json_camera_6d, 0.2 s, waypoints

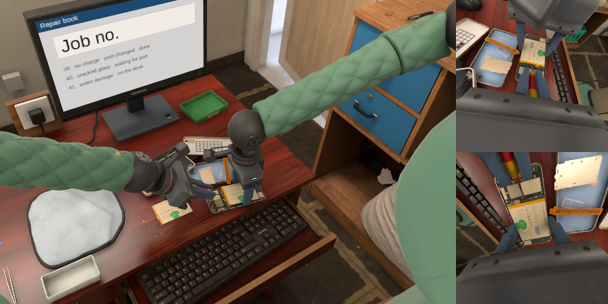R 35 97 1039, -4 70 71, -34 -68 65, 62. L -48 97 997, 72 26 65, 34 68 -65, 13. Base. Camera 824, 4 -70 -71
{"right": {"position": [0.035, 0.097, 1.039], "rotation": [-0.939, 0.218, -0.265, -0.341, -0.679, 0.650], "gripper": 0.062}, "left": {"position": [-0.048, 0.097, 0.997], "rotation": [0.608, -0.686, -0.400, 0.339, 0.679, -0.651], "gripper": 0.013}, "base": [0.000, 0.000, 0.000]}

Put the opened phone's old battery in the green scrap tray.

{"right": {"position": [0.035, 0.097, 1.039], "rotation": [-0.936, 0.224, -0.271, -0.349, -0.677, 0.648], "gripper": 0.059}, "left": {"position": [-0.055, 0.100, 0.989], "rotation": [0.610, -0.688, -0.393, 0.347, 0.677, -0.648], "gripper": 0.000}, "base": [0.000, 0.000, 0.000]}
